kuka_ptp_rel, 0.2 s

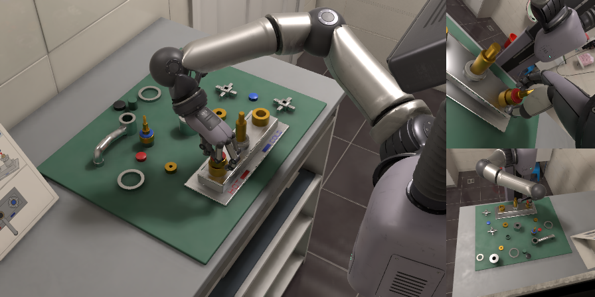R joints 113 39 70 89 -39 -104 -117, 413 -111 80, 0 0 -100, -97 25 1, 42, tips 13 12 105, 20 66 105, 5 67 105, -8 34 55. Torso joints 612. Camera 148 544 815, 26 -66 -71, -93 -37 1

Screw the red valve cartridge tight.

PTP_REL {A1 0.04, A2 -0.09, A3 -0.08, A4 -0.07, A5 0.03, A6 0.03, A7 -0.04}
GRIP(42.8)
